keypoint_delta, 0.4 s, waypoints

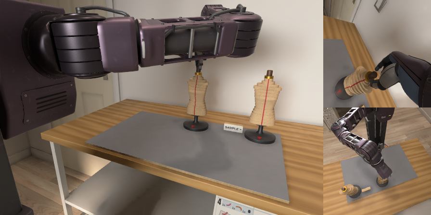R 149 90 809, 0 100 0, -6 0 100, 16, tips 13 20 104, 13 59 105, 6 37 62, -8 34 56, -18 33 50. Base. Camera 360, 0 31 95, 100 1 0

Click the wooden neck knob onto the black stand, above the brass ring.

R500504500500500509501500493t500506500i500495500m499500500l500500500 B500500500
